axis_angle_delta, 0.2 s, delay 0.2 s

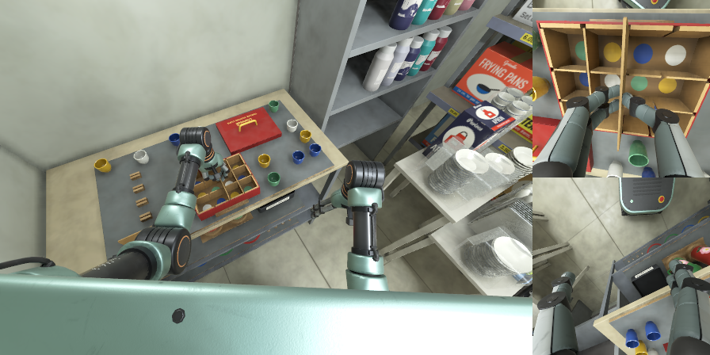R 401 -216 1009, 0 0 -100, 0 100 0, 126, tips 0 -75 146, 12 74 147, -12 74 147. L 552 201 961, 5 -10 -99, -49 86 -11, 0, tips 0 8 144, 12 -6 146, -12 -6 146. Base. Camera 121 2 1677, 52 2 -85, 4 -100 0

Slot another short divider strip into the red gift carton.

right position: -0.1 0.0 0.0; thumb: 0.0 0.0 0.0; index: 0.0 0.0 0.0; middle: 0.0 0.0 0.0
left position: -0.1 0.0 -2.9; rotation: -0.99 -0.06 0.09 0.5; thumb: 0.0 -1.9 -1.1; index: 0.0 1.6 -0.8; middle: 0.0 1.8 -1.0
base: 0.0 0.0 0.0
